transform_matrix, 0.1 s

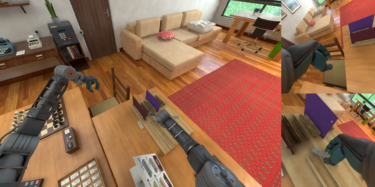R 661 33 43, -11 8 -99, 98 -15 -13, 22, tips 15 28 124, 24 65 126, 6 65 125, -10 40 66. L 593 511 283, -6 -1 -100, -99 14 6, 20, tips 15 -29 124, 24 -64 125, 6 -64 125, -10 -40 66. Base. Camera 233 28 817, 62 24 -75, 36 -93 0
right matrix: 0.155 0.981 -0.114 0.661 0.986 -0.146 0.084 0.033 0.066 -0.125 -0.990 0.043; gripper: 0.022; thumb: 0.015 0.028 0.124; index: 0.024 0.065 0.126; middle: 0.006 0.065 0.125; ring: -0.010 0.040 0.066
left matrix: -0.138 -0.989 -0.061 0.593 -0.990 0.139 -0.010 0.511 0.018 0.059 -0.998 0.283; gripper: 0.020; thumb: 0.015 -0.029 0.124; index: 0.024 -0.064 0.125; middle: 0.006 -0.064 0.125; ring: -0.010 -0.040 0.066
base: 0.000 0.000 0.000

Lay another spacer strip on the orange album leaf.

right matrix: 0.160 0.980 -0.117 0.662 0.985 -0.151 0.083 0.033 0.063 -0.129 -0.990 0.042
left matrix: -0.138 -0.989 -0.061 0.592 -0.990 0.139 -0.010 0.511 0.018 0.059 -0.998 0.283; index: 0.024 -0.065 0.125; ring: -0.010 -0.041 0.065
